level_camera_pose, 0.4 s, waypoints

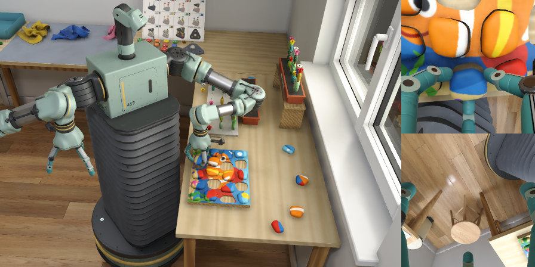R -408 919 967, 0 100 0, 89 0 45, 142, tips 0 -82 147, 71 41 147, -71 41 147. L 23 1134 1223, 0 100 0, 35 0 -94, 46, tips 0 31 146, 27 -15 146, -26 -14 146. Base. Camera 1181, 2 63 78, 100 -2 0
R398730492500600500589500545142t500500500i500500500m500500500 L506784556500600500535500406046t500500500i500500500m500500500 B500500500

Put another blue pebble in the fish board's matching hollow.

L506787556500600500535500406031t500492498i489508495m511505496
